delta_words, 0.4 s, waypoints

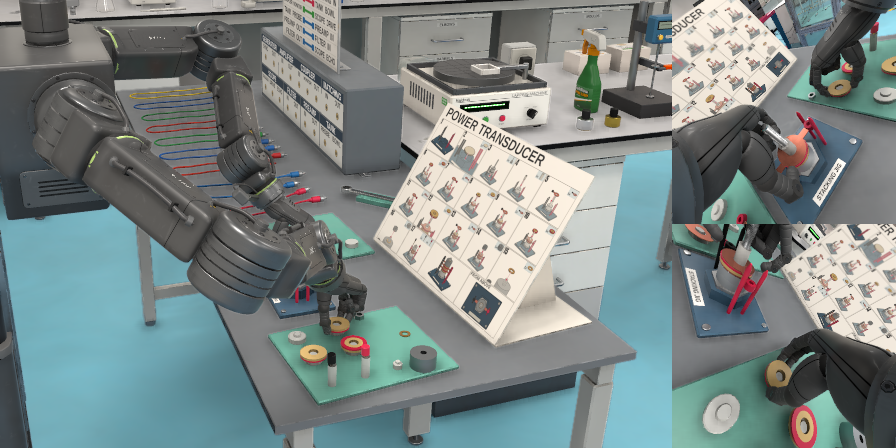R 13 728 1222, 0 100 0, 57 0 82, 34, tips 13 16 104, 20 62 105, 5 63 105, -8 34 53, -17 33 47. L -58 688 1359, -1 99 -16, -100 -1 4, 32, tips 13 -9 91, 13 -70 92, 6 -36 62, -8 -34 53, -18 -33 47. Base. Camera 753, 1 41 91, 100 -2 0

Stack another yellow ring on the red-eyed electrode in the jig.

R left 2 up 42 away 5 close 15t500510498i499496499m500497500r500500497l500500498 L left 6 up 59 away 14 cw 5t499501500i500500500m500500500r500501502l501501503 B500500500
